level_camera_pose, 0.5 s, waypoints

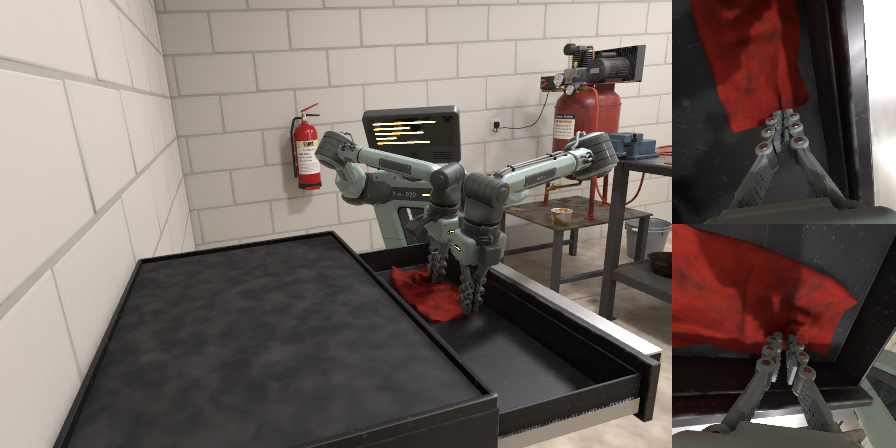R 205 414 956, -6 97 22, -26 -23 94, 7. L 237 413 793, -5 98 18, 96 0 27, 2. Camera 1291, -2 28 96, 100 7 0
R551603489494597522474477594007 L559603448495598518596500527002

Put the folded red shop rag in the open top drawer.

R551603490498600508473491596006 L559605450503600505596496527000
